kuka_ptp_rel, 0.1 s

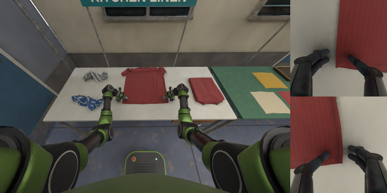R joints 9 24 68 41 -88 75, 649 -231 800, 21 1 -98, 2 -100 0, 46, tips 0 -32 145, 12 31 147, -12 31 147. L joints 9 22 71 41 -87 78, 641 228 800, 21 0 -98, 2 -100 0, 45, tips 0 32 146, 12 -31 146, -12 -31 147. Torso joints 637. Base. Head 0 55. Camera 107 0 1632, 57 0 -82, 0 -100 0

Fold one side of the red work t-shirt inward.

R: PTP_REL {A1 0.00, A2 0.05, A3 -0.10, A4 0.00, A5 0.03, A6 -0.02}
R: GRIP(45.5)
L: PTP_REL {A1 -0.01, A2 0.05, A3 -0.10, A4 0.00, A5 0.03, A6 -0.01}
L: GRIP(45.7)
